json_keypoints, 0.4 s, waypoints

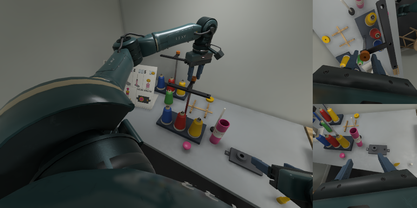R 428 -13 258, 53 48 -70, 67 -75 0, 74. L 528 385 323, 0 0 -100, -98 20 0, 39. Base. Head 54 42. Camera 78 68 619, 43 60 -67, 81 -58 0
{"right": {"points": [363.7, -70.0, 341.9, 396.1, 22.7, 258.3, 459.0, -47.8, 257.9]}, "left": {"points": [528.6, 385.0, 443.5, 499.2, 391.3, 323.6, 557.0, 379.4, 323.4]}, "base": [0.0, 0.0, 0.000], "head": [0.951, 0.735]}

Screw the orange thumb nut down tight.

{"right": {"points": [363.6, -70.1, 341.7, 396.0, 22.6, 258.1, 458.9, -47.8, 257.6]}, "left": {"points": [528.0, 385.3, 443.9, 505.5, 366.4, 323.9, 550.8, 404.3, 323.9]}, "head": [0.950, 0.734]}
